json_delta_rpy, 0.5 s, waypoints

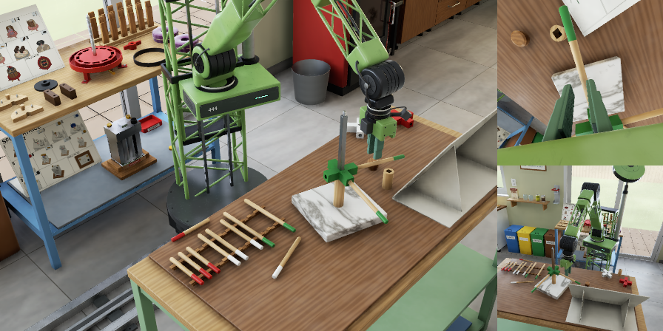R 919 151 988, 0 0 -100, 100 0 0, 21. Base. Camera 2073 -717 1972, -75 31 -58, 41 91 -4

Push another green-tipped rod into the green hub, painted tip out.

{"arm": {"position": {"x": -72.4, "y": -91.7, "z": 3.7}, "rotation": {"roll": 0.0, "pitch": 0.1, "yaw": -22.5}}, "base": {"forward": 0.2, "left": 0.0, "turn_left": 0.0}}
